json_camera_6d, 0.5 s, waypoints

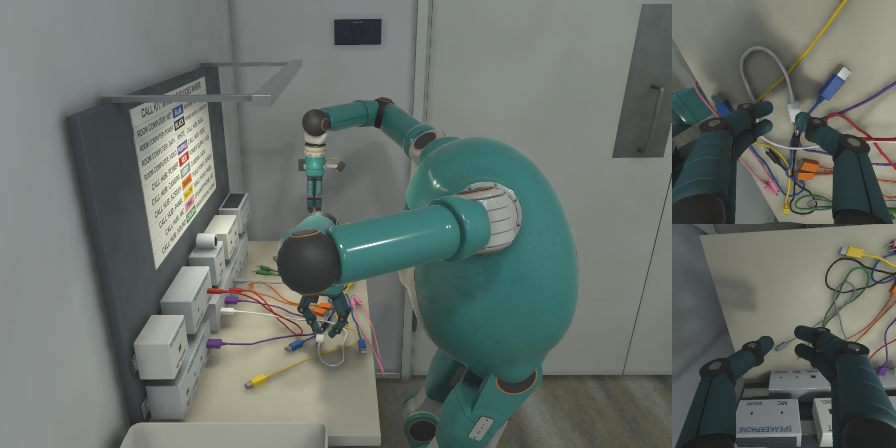R -60 -54 1459, -2 92 38, -1 38 -92, 23, tips 0 -20 146, 12 19 146, -12 19 147. L -25 226 1127, 2 93 38, -95 -9 29, 24, tips 0 21 145, 12 -20 147, -12 -20 147. Base. Camera 682, -1 -93 -38
{"right": {"position": [-0.060, -0.054, 1.459], "rotation": [1.000, 0.025, 0.003, -0.006, 0.382, -0.924], "gripper": 0.023, "thumb": [0.000, -0.020, 0.146], "index": [0.012, 0.019, 0.146], "middle": [-0.012, 0.019, 0.147]}, "left": {"position": [-0.025, 0.226, 1.127], "rotation": [-0.305, 0.368, -0.879, -0.952, -0.094, 0.291], "gripper": 0.024, "thumb": [0.000, 0.021, 0.145], "index": [0.012, -0.020, 0.147], "middle": [-0.012, -0.020, 0.147]}, "base": [0.000, 0.000, 0.000]}

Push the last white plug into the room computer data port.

{"right": {"position": [-0.060, -0.055, 1.459], "rotation": [1.000, 0.025, 0.004, -0.006, 0.382, -0.924], "gripper": 0.022, "thumb": [0.000, -0.021, 0.146], "index": [0.012, 0.019, 0.146], "middle": [-0.012, 0.019, 0.147]}, "left": {"position": [-0.028, 0.226, 1.133], "rotation": [-0.237, 0.376, -0.896, -0.971, -0.084, 0.222], "gripper": 0.024, "thumb": [0.000, 0.021, 0.146], "index": [0.012, -0.020, 0.147], "middle": [-0.012, -0.020, 0.147]}, "base": [0.000, 0.000, 0.000]}
